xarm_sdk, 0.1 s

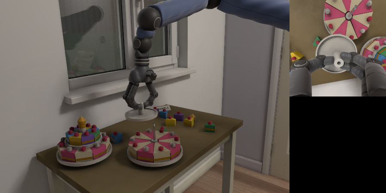R 836 -123 148, 5 5 -100, 66 74 7, 11, tips 0 -19 158, 15 15 160, -15 15 160. Base. Camera 595 790 441, 23 -94 -25, -97 -23 -4
arm.set_servo_cartesian([836.0, -123.0, 148.2, 175.9, 0.3, 138.2])
arm.set_gripper_position(62)
arm.move_thumb(0.0, -18.9, 158.3)
arm.move_index(15.2, 14.6, 160.1)
arm.move_middle(-15.2, 14.8, 160.2)
base.move(0.0, 0.0, 0.0)

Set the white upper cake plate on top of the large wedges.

arm.set_servo_cartesian([807.1, -77.7, 167.4, 176.0, -0.2, 140.2])
arm.set_gripper_position(0)
arm.move_thumb(0.0, -12.7, 155.6)
arm.move_index(15.2, 8.6, 157.0)
arm.move_middle(-15.2, 9.4, 157.7)
